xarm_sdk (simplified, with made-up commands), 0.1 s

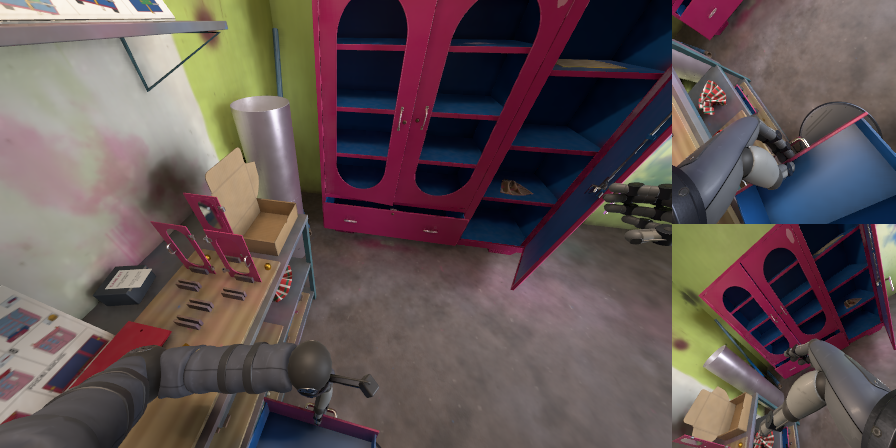R 364 -369 1386, 53 78 -33, 82 -57 -4, 96, tips 15 -12 123, 21 106 124, 4 106 125, -13 107 122, -28 104 102. L 212 40 928, -58 12 -81, -79 14 59, 2, tips 15 -35 124, 22 -51 124, 7 -52 124, -10 -43 56, -22 -42 51. Base. Camera 133 2 1569, 73 2 -68, 3 -100 0
right.set_servo_cartesian([364.1, -368.6, 1386.0, -173.3, -70.6, 49.1])
right.set_gripper_position(850)
right.move_thumb(14.9, -12.1, 123.0)
right.move_index(21.1, 105.6, 124.2)
right.move_middle(3.9, 106.3, 125.3)
right.move_ring(-12.5, 106.7, 121.6)
right.move_little(-28.2, 104.4, 102.2)
left.set_servo_cartesian([212.3, 40.1, 927.5, 143.8, 0.5, -100.6])
left.set_gripper_position(15)
left.move_thumb(14.7, -34.7, 123.6)
left.move_index(22.3, -50.6, 124.1)
left.move_middle(6.5, -52.2, 124.2)
left.move_ring(-10.0, -43.2, 55.6)
left.move_little(-21.9, -41.6, 50.7)
base.move(0.0, 0.0, 0.0)

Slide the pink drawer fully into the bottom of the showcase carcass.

right.set_servo_cartesian([365.2, -368.0, 1385.8, -173.4, -70.6, 49.2])
right.move_thumb(14.9, -12.0, 123.1)
left.set_servo_cartesian([212.3, 40.1, 928.9, 143.2, 0.4, -100.6])
left.set_gripper_position(0)
left.move_thumb(17.2, -55.2, 115.6)
left.move_index(21.2, -42.6, 120.6)
left.move_middle(5.1, -41.7, 119.0)
left.move_ring(-10.4, -42.6, 55.7)
left.move_little(-21.5, -41.6, 50.7)
base.move(0.0, 0.0, -4.1)
